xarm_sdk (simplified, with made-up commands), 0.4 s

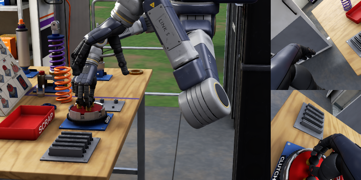R 463 -92 86, 0 -1 -100, 22 98 -1, 17, tips 14 31 124, 23 64 125, 6 63 125, -10 41 63, -21 39 57. L 304 368 328, 0 0 -100, -100 0 0, 96, tips 15 12 123, 21 -106 124, 4 -106 125, -13 -107 122, -28 -104 102. Base. Camera 61 1433 603, 14 -95 -29, -99 -15 -1
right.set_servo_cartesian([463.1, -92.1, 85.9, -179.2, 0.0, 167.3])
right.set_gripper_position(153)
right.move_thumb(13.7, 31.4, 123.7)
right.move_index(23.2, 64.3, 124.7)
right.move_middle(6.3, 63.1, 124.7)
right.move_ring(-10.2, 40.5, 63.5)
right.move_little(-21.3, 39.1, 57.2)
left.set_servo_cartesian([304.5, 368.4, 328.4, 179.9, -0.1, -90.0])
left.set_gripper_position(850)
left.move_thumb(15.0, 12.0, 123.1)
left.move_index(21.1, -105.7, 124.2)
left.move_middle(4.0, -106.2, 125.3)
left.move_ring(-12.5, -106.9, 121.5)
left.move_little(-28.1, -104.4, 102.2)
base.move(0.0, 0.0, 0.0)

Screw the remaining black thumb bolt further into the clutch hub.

right.set_servo_cartesian([461.5, -90.4, 85.7, -179.6, 0.3, 131.1])
right.set_gripper_position(20)
right.move_thumb(17.3, 47.9, 118.1)
right.move_index(22.3, 56.5, 122.6)
right.move_middle(5.4, 54.2, 121.1)
right.move_ring(-10.2, 40.6, 60.6)
right.move_little(-20.7, 40.2, 54.5)
left.set_servo_cartesian([304.7, 369.0, 328.3, 179.9, -0.1, -90.0])
